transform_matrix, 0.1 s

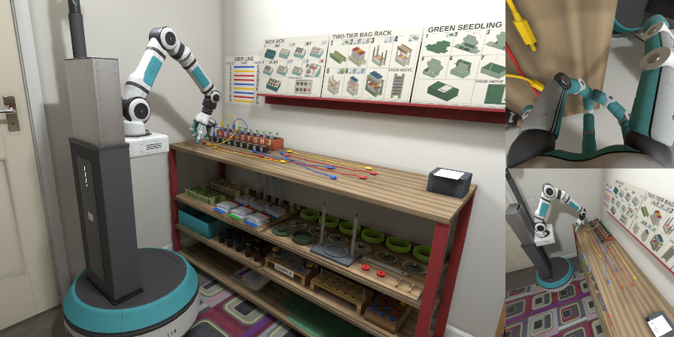R 505 135 844, -22 28 -94, -51 79 35, 0, tips 0 -6 133, 102 -33 137, 7 5 134, -6 5 135, -106 -35 135. Base. Camera -622 -1312 1173, 71 65 -27, 68 -74 2
matrix: -0.834 -0.505 -0.222 0.505 -0.551 0.788 0.276 0.135 0.035 0.352 -0.935 0.844; gripper: 0.000; thumb: 0.000 -0.006 0.133; index: 0.102 -0.033 0.137; middle: 0.007 0.005 0.134; ring: -0.006 0.005 0.135; little: -0.106 -0.035 0.135
base: 0.000 0.000 0.000

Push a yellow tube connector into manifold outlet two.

matrix: -0.835 -0.505 -0.218 0.514 -0.549 0.789 0.275 0.130 0.033 0.349 -0.937 0.820; thumb: 0.000 -0.004 0.131; index: 0.102 -0.033 0.138; middle: 0.004 0.003 0.131; ring: -0.003 0.002 0.132; little: -0.107 -0.035 0.135
